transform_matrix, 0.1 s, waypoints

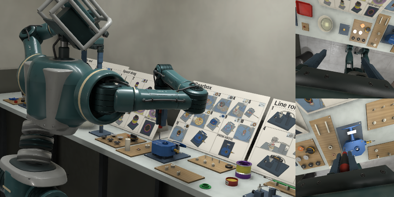R 442 -71 936, 0 0 -100, 1 -100 0, 20. L 330 276 1131, 0 0 -100, 0 -100 0, 110. Base. Camera -811 -1435 1416, 64 74 -20, 76 -64 5
right matrix: 1.000 0.006 0.000 0.442 0.006 -1.000 0.001 -0.071 0.000 -0.001 -1.000 0.936; gripper: 0.020
left matrix: 1.000 0.000 0.000 0.330 0.000 -1.000 0.000 0.276 0.000 0.000 -1.000 1.131; gripper: 0.110
base: 0.000 0.000 0.000

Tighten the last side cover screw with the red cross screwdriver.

right matrix: 0.862 -0.506 0.005 0.441 -0.506 -0.862 0.005 -0.073 0.002 -0.007 -1.000 0.930; gripper: 0.000
left matrix: 1.000 0.000 0.000 0.331 0.000 -1.000 0.000 0.276 0.000 0.000 -1.000 1.131
base: -0.001 0.000 0.000
